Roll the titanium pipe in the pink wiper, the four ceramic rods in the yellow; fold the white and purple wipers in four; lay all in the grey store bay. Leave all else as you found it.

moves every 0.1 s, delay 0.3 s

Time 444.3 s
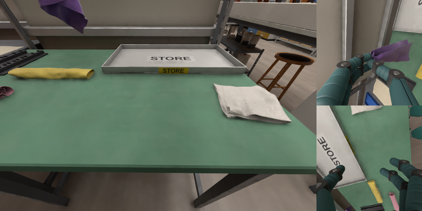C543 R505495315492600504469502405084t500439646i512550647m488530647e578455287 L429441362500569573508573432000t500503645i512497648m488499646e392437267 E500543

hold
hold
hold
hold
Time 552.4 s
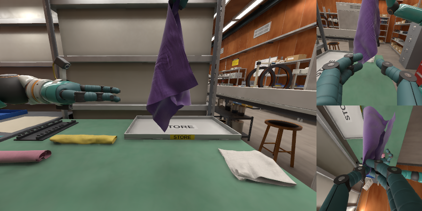C512 R512451320450580532482526405000t500495646i512501647m488503648e596449275 L471504320600509500500500400027t500522646i512479646m488479647e384509252 E500512

hold
hold
hold
hold
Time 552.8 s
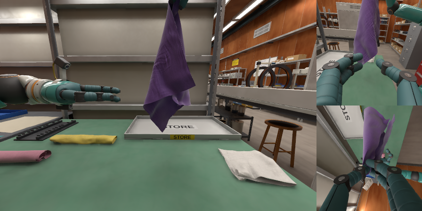C512 R512451320450580532482526405000t500495646i512501647m488503648e596449275 L471504320600509500500500400027t500522646i512479646m488479647e384509252 E500512

hold
hold
hold
hold
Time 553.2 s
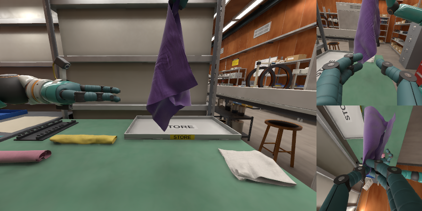C512 R512451320450580532482526405000t500495646i512501647m488503648e596449275 L471504320600509500500500400027t500522646i512479646m488479647e384509252 E500512

hold
hold
hold
hold
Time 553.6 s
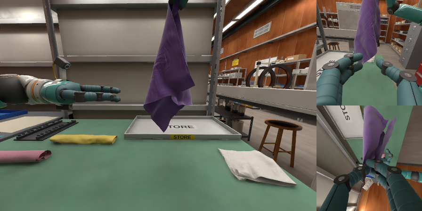C512 R512451320450580532482526405000t500495646i512501647m488503648e596449275 L471504320600509500500500400027t500522646i512479646m488479647e384509252 E500512

hold
hold
hold
hold
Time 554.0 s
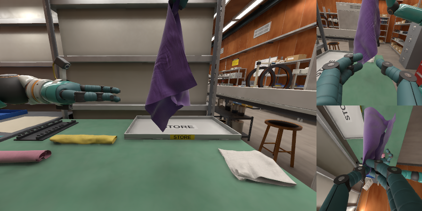C512 R512451320450580532482526405000t500495646i512501647m488503648e596449275 L471504320600509500500500400027t500522646i512479646m488479647e384509252 E500512

hold
hold
hold
hold
